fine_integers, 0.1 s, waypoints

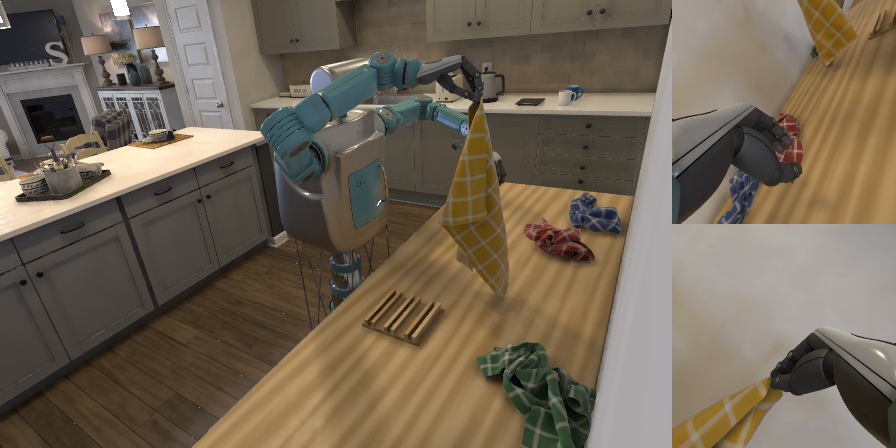R 532 -136 1431, 70 12 -70, 64 34 69, 0, tips 15 40 125, 22 50 126, 5 48 125. L 441 355 1027, 16 -11 -98, -81 56 -19, 28, tips 15 -25 124, 21 -68 125, 4 -68 125. Base. Camera 866 -1141 1616, -56 71 -43, 81 57 -11
53228,-13629,143075,13745,20583,7074,0,1518,3990,12535,2201,5011,12563,484,4800,12489,44062,35464,102726,-14145,26871,-2583,2783,1528,-2517,12404,2136,-6788,12521,367,-6812,12543,0,0,0

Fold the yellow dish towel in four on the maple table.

52906,-13351,143385,10718,22037,6098,0,1728,6165,11688,1971,3706,12020,498,4223,12181,44082,35526,102682,-14157,26868,-2584,2843,1546,-2526,12405,2139,-6793,12519,365,-6804,12546,-21,-21,0
